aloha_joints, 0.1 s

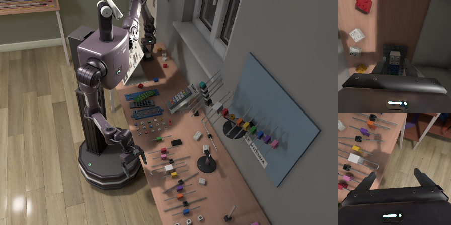R joints -7 -6 36 120 -40 -81 28, 436 -399 109, 45 -19 -88, -39 -92 0, 110. L joints 27 122 -109 96 -11 23 -150, 15 657 83, 0 0 -100, -71 -70 0, 50. Torso joints 746. Base. Camera 797 -1141 1448, -20 66 -73, 92 37 9
[0.464, 2.130, -1.902, 1.668, -0.194, 0.397, -2.612, 0.46, -0.118, -0.099, 0.626, 2.091, -0.702, -1.406, 0.488, 1.00, 0.746, 0.000, 0.000, 0.000]

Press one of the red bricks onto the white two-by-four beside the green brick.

[0.440, 2.192, -1.841, 1.716, -0.231, 0.407, -2.587, 0.46, -0.118, -0.098, 0.625, 2.090, -0.702, -1.406, 0.488, 1.00, 0.746, 0.000, 0.000, 0.000]
